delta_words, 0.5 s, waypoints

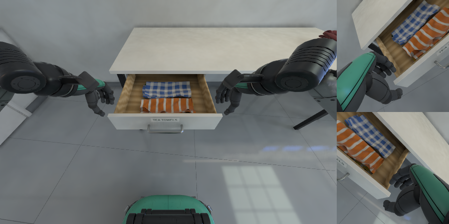R 193 296 261, 2 100 -5, -13 5 99, 40, tips 15 19 124, 21 75 126, 4 74 125, -13 75 122, -27 77 109. L -219 298 257, -1 100 -5, -14 -5 -99, 41, tips 15 -19 124, 21 -75 125, 4 -75 126, -13 -75 122, -28 -77 109. Base. Head 0 35. Camera 1151, 0 79 62, 100 0 0

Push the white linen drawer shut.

R down 2 away 4 tipaway 0t500499500i500499500m500500500l500500500 L left 1 down 2 away 3 tipaway 0 close 1t500500500i500500500m500500500r500500500 B500500500
